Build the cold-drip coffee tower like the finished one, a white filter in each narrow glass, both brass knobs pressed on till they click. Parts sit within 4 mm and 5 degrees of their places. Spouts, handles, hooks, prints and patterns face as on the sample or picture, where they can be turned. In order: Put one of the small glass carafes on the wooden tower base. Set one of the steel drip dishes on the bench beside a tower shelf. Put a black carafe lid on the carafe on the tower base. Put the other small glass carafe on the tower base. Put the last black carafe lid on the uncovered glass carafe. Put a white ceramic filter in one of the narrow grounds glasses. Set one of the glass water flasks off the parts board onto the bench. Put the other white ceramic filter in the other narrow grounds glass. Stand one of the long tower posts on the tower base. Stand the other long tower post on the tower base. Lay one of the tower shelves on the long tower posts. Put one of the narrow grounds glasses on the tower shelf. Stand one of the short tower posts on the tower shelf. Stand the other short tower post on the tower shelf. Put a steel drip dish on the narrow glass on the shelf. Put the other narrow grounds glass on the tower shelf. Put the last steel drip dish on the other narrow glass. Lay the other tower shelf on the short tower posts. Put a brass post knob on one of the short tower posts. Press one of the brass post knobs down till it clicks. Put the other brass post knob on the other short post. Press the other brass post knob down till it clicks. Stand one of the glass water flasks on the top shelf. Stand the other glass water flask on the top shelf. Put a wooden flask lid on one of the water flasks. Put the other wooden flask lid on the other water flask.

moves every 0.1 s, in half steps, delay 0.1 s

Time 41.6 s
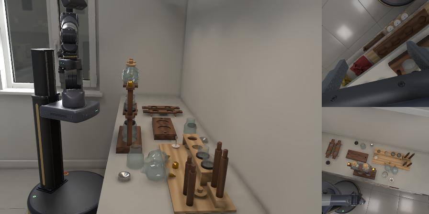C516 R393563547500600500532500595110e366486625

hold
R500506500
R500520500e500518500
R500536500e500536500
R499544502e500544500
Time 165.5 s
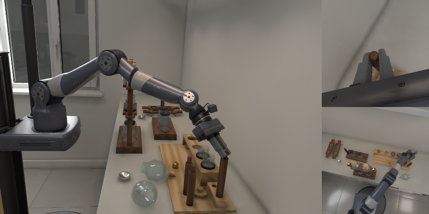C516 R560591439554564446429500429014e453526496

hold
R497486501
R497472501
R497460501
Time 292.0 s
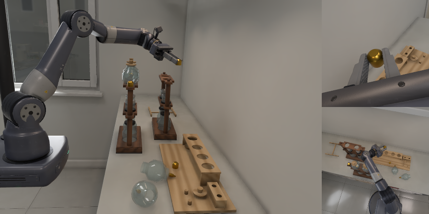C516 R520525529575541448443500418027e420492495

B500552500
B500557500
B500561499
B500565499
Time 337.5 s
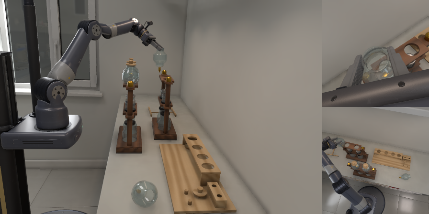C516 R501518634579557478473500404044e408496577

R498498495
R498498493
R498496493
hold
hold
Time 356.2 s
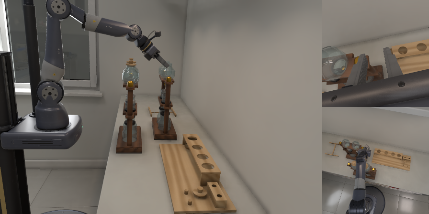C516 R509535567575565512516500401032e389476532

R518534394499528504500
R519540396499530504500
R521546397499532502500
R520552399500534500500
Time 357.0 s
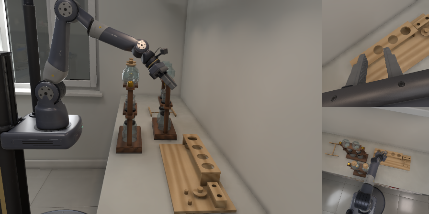C516 R518555522570568479471501404032e402478529

R522568412499534497500
R523568415498532499500
R522570419500528500500
R521574421502526501500
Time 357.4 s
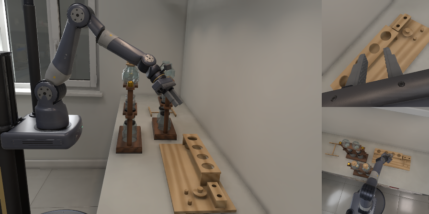C516 R523570503563567462448500415032e416484527

R522576423501524503500
R523576428501522503500
R522578429503520503500
R523578434505516504500
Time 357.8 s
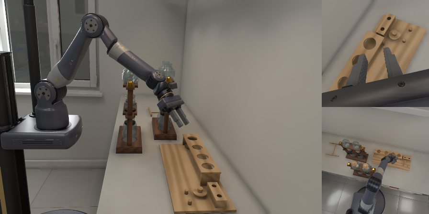C516 R529587487554569452433500426032e432494522

R523582434504514506500
R525582435504514506500
R525582435505514504500
R523578440505514504500
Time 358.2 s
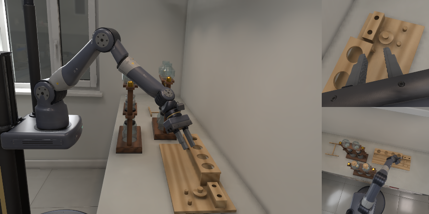C516 R535605472545573448425500434032e445508514

R520572443505512504500
R516558453506510502500
R511540468504508501500
R506520483
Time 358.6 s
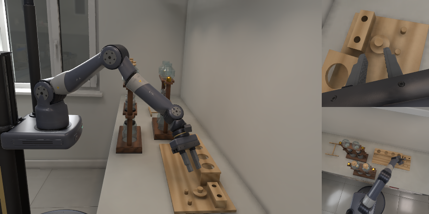C516 R540620460538576448419500441032e454523507

R501506496
R498498499
R497498501
hold
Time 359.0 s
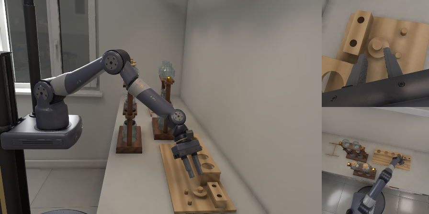C516 R540623458537577447418500443032e455526506

hold
hold
R499498504
hold
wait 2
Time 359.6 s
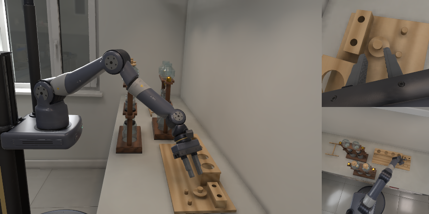C516 R541623458537577447418500443032e455526506

R501508490
R507522479
R510536470
R514540467
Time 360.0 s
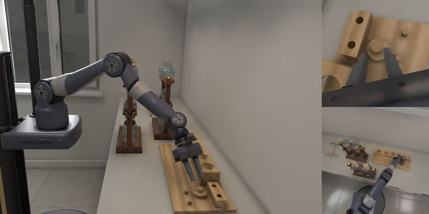C516 R542627455537577448418500443032e456529505

R512534472
R508520484
R503506492
hold
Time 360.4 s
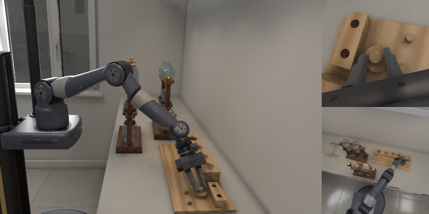C516 R544633450537577448418500443032e458537501

hold
R498498499500500500483
hold
R498500499
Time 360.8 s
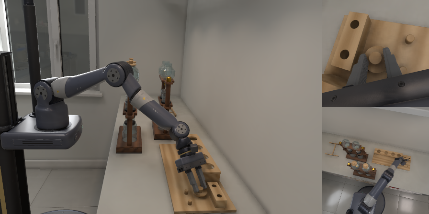C516 R545633450537577448418500443025e458538501

hold
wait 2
R497486501500500500492
R497468503
R495442513
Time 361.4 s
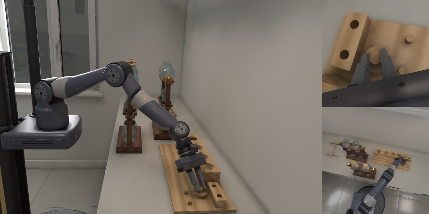C516 R544633450537577447418500443020e458537501

R493424527498498499500
R487420550498496499500
R480426569500494500500
R478428577500492500500
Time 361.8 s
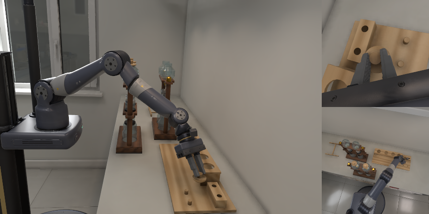C516 R543620454538576447419500442020e454525505

R479428579498492499500
R479428579498492499500
R477430579498492499500
R477430579498492499500
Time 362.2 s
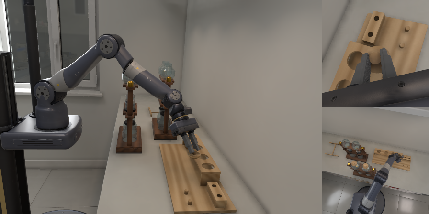C516 R539603473542575449423500437020e447510515

R478430577501492498500
R479428579501492498500
R479428578498492499500
R479430578498494499500
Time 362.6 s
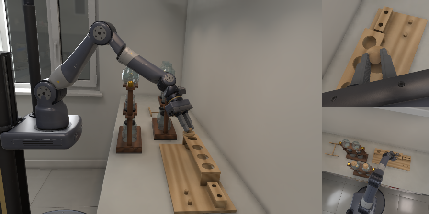C516 R534588491546574451427500432020e437498524

R478430577500494500500
R476428581501492498500
R477428579499492497500
R479430578498492499500
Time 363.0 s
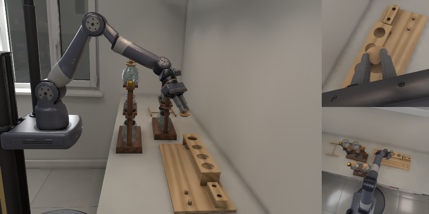C516 R529572508549574453431500428020e426490531

R479430579498492499500
R479430578501492498500
R479428578501492498500
R479428579498492499500
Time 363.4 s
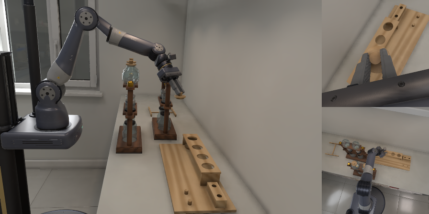C516 R525559523552572455434500424020e417485536

R478430577498492499500
R479432578499492497500
R479432579501492498500
R480436582500490500500
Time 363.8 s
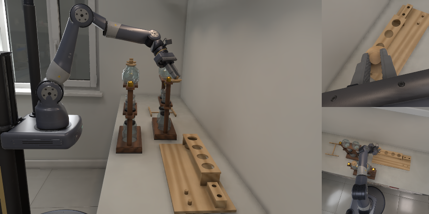C516 R520544541555572458439500421020e410482540

R481442586500488500500
R482448593500486500500
R484456596500484500500
R485466598500480500500
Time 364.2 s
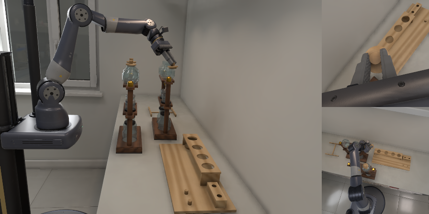C516 R516531560559571462446500416020e407482544

R485474603502478501500
R489482606501478503500
R490488609501476503500
R490496609501474503500
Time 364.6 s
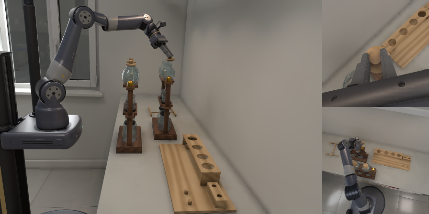C516 R513523585564572473461500408020e408484551

R490498609503472503500
R490500609503472503500
R489500611501472503500
R489500611501474503500
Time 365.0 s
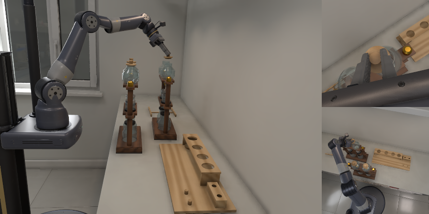C516 R511523610566574486480500402020e411488560

R490500607501474503500
R491498600501474503500
R491498588501476503500
R493498563501484503500
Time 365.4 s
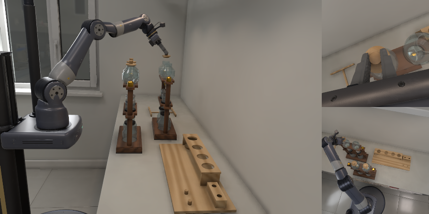C516 R509523631566575498497500400020e415497572

R494498540502490501500
R496498518
R497498501500498500500
R499498497
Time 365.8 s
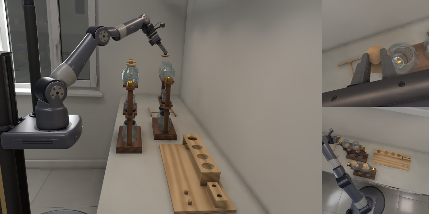C516 R507523644564576506508500400020e418503578

hold
hold
hold
hold
R498498493
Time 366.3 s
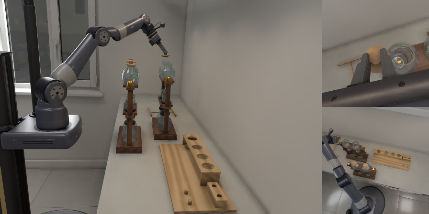C516 R508523644564576506509500400020e418503579

hold
hold
hold
R499500485
